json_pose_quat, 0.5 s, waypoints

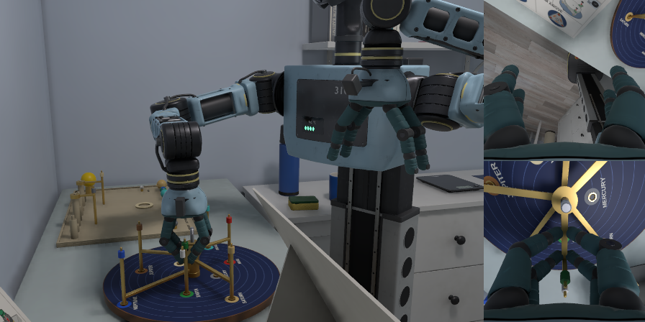R 495 -53 90, -2 2 -100, -68 73 3, 1, tips 19 -8 130, 19 9 130, -19 9 130, -19 -9 130. L 371 264 307, 0 0 -100, 0 -100 0, 112, tips 19 66 131, 19 -66 131, -19 -66 131, -19 66 131. Base. Camera 1007 615 448, -69 -70 -21, -71 70 0
{"right": {"position": [0.495, -0.053, 0.090], "rotation": [0.006, 0.366, -0.931, -0.014], "gripper": 0.001, "thumb": [0.019, -0.008, 0.130], "index": [0.019, 0.009, 0.130], "middle": [-0.019, 0.009, 0.130], "ring": [-0.019, -0.009, 0.130]}, "left": {"position": [0.371, 0.264, 0.307], "rotation": [0.000, 1.000, 0.000, -0.001], "gripper": 0.112, "thumb": [0.019, 0.066, 0.131], "index": [0.019, -0.066, 0.131], "middle": [-0.019, -0.066, 0.131], "ring": [-0.019, 0.066, 0.131]}, "base": [0.000, 0.000, 0.000]}

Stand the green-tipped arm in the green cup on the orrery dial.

{"right": {"position": [0.495, -0.053, 0.088], "rotation": [0.006, 0.366, -0.930, -0.014], "gripper": 0.007, "thumb": [0.019, -0.012, 0.130], "index": [0.019, 0.013, 0.130], "middle": [-0.019, 0.012, 0.130], "ring": [-0.019, -0.012, 0.130]}, "left": {"position": [0.371, 0.263, 0.307], "rotation": [-0.001, 1.000, 0.000, -0.001]}}
